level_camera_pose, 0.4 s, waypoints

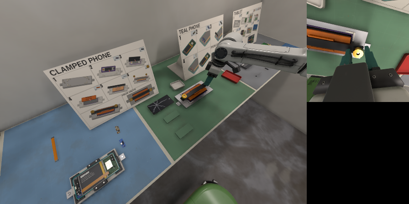R 331 460 475, 0 100 0, 53 0 85, 37. Base. Head -35 55. Camera 516, 0 82 57, 100 0 0
R583615369500600500553500585037 B500500500 E500500

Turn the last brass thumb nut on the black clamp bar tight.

R583615369500600500462500592037
